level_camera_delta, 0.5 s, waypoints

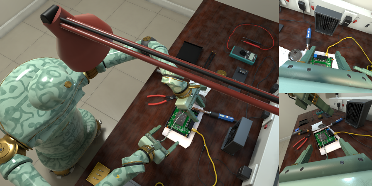R 116 875 299, 66 37 65, 70 0 -72, 88. L 247 822 383, 58 74 -33, -48 -1 -88, 66. Camera 968, 0 87 50, 100 0 0

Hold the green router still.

done
